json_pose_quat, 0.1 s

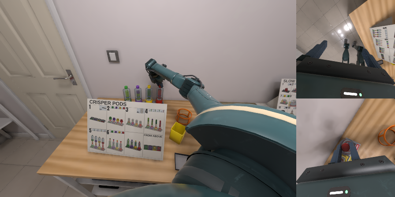R 556 -585 200, 1 -50 -87, -100 -1 0, 25. L 471 238 384, 0 0 -100, 0 -100 0, 110. Base. Head -41 36. Camera 93 -56 571, 61 -53 -58, -66 -75 0
{"right": {"position": [0.556, -0.585, 0.200], "rotation": [0.179, 0.686, -0.681, 0.184], "gripper": 0.025}, "left": {"position": [0.471, 0.238, 0.384], "rotation": [0.001, 1.000, 0.000, 0.001], "gripper": 0.110}, "base": [0.000, 0.000, 0.000], "head": [-0.716, 0.625]}

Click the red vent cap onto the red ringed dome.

{"right": {"position": [0.556, -0.585, 0.182], "rotation": [0.177, 0.688, -0.681, 0.175], "gripper": 0.014}, "left": {"position": [0.473, 0.236, 0.384], "rotation": [0.000, 1.000, 0.000, 0.000]}, "head": [-0.718, 0.625]}
